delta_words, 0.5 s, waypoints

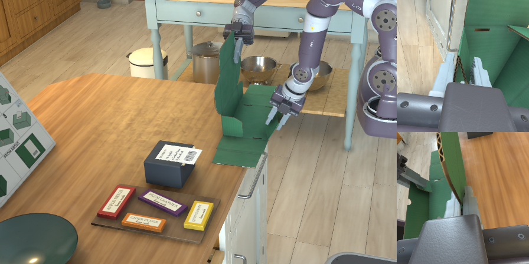R 75 793 1794, -24 52 -82, -96 3 29, 7. L 190 936 1607, -36 90 23, -87 -42 27, 27. Base. Camera 983, -3 51 86, 100 5 0

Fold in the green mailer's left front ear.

R down 4 near 1 tipright 1 close 6 L right 4 tipaway 0 close 13 B500500500
